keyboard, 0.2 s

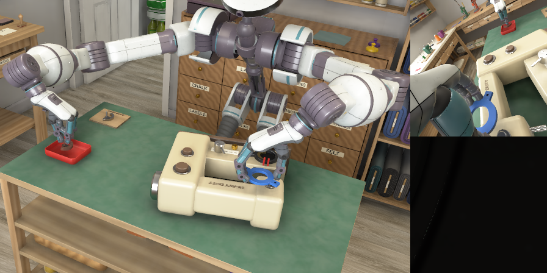R -392 818 1285, -1 100 0, 95 1 -32, 0, tips 22 47 153, 25 68 155, 8 56 79. L 205 707 1004, -1 100 0, 99 1 11, 65, tips 21 -12 153, 34 -97 155, 9 -97 155. Base. Camera 874, 4 52 86, 100 -8 0

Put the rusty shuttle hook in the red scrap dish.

R> f12 L> x15
